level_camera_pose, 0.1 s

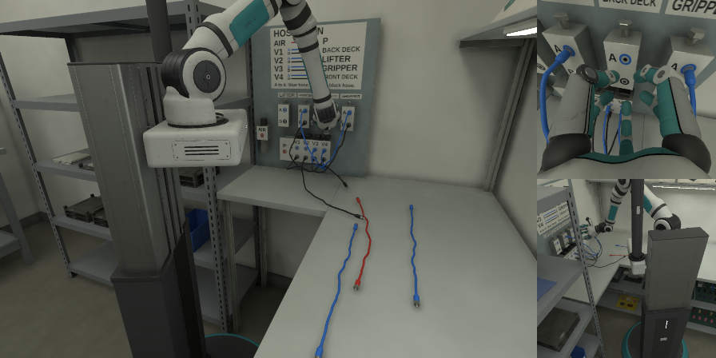R 249 239 1282, 21 29 93, 56 75 -36, 45, tips 0 -30 147, 29 -9 147, 18 25 147, -18 25 146, -29 -9 146. Base. Camera 530, -1 37 93, 100 2 0
R562560570521529593556575464045t500500500i500500500m500500500r500500500l500500500 B500500500

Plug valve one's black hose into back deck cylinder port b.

R558553566517531594560572465045
